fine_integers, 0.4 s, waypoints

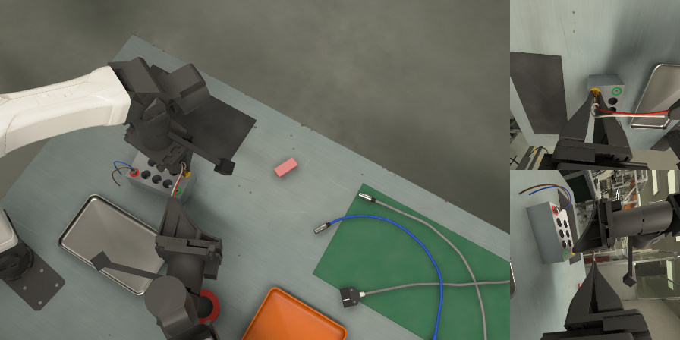R 305 120 116, 83 54 -11, 9 6 99, 0. L 373 162 64, -1 0 -100, -100 -4 1, 10. Camera 198 -151 962, 27 23 -94, 64 -77 0
30482,11975,11638,9346,17204,15406,0,37301,16206,6410,22630,-21694,-128,961

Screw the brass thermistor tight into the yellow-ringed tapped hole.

30477,11973,11636,9344,17206,15406,0,37298,16206,6410,22935,-21402,-97,516
